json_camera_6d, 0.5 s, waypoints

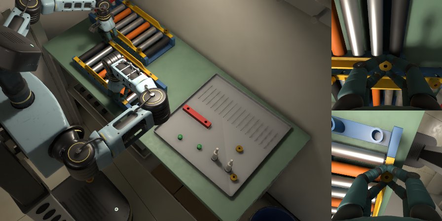R -197 -63 1434, 0 53 85, -51 73 -45, 0, tips 19 -5 131, 19 7 131, -19 7 130, -19 -5 130. L -276 -349 1606, 0 53 85, -73 -58 36, 0, tips 19 5 130, 19 -7 130, -19 -9 130, -19 5 130. Base. Camera 1264, 0 -53 -85
{"right": {"position": [-0.197, -0.063, 1.434], "rotation": [0.858, 0.439, -0.267, -0.514, 0.729, -0.453], "gripper": 0.000, "thumb": [0.019, -0.005, 0.131], "index": [0.019, 0.007, 0.131], "middle": [-0.019, 0.007, 0.130], "ring": [-0.019, -0.005, 0.130]}, "left": {"position": [-0.276, -0.349, 1.606], "rotation": [-0.687, 0.617, -0.385, -0.727, -0.584, 0.361], "gripper": 0.000, "thumb": [0.019, 0.005, 0.130], "index": [0.019, -0.007, 0.130], "middle": [-0.019, -0.009, 0.130], "ring": [-0.019, 0.005, 0.130]}, "base": [0.000, 0.000, 0.000]}

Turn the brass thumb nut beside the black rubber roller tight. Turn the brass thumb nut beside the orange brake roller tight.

{"right": {"position": [-0.198, -0.064, 1.433], "rotation": [-0.271, 0.817, -0.509, -0.963, -0.231, 0.140], "gripper": 0.000, "thumb": [0.019, 0.006, 0.125], "index": [0.019, -0.007, 0.123], "middle": [-0.019, -0.009, 0.123], "ring": [-0.019, 0.009, 0.123]}, "left": {"position": [-0.276, -0.348, 1.605], "rotation": [-0.884, -0.400, 0.244, 0.468, -0.752, 0.464], "gripper": 0.000, "thumb": [0.019, -0.003, 0.126], "index": [0.019, 0.008, 0.123], "middle": [-0.019, 0.003, 0.124], "ring": [-0.019, -0.008, 0.123]}, "base": [0.000, 0.000, 0.000]}
